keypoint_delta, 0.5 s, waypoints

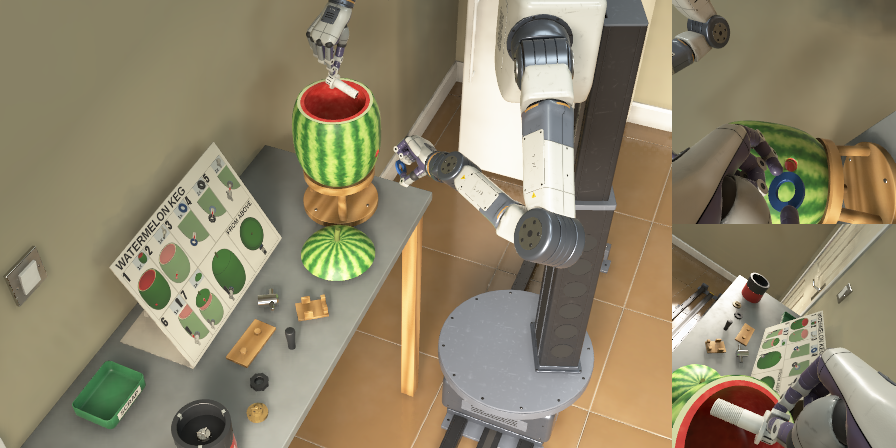R -61 1183 1682, -3 100 -8, -56 -8 -83, 0, tips 15 38 124, 16 53 125, 6 45 63, -10 43 55, -22 42 50. L 80 1381 1563, -67 70 25, -3 31 -95, 19, tips 16 -22 107, 17 -70 108, 6 -44 65, -10 -42 58, -22 -41 53. Base. Camera 1593, -3 70 71, 100 5 0

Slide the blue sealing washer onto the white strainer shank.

R500500500t502515494i503483493m500499500r500499500l500500500 L540503536463432557480449526t499496498i501506498m500500500r500500500l501500500 B500500500
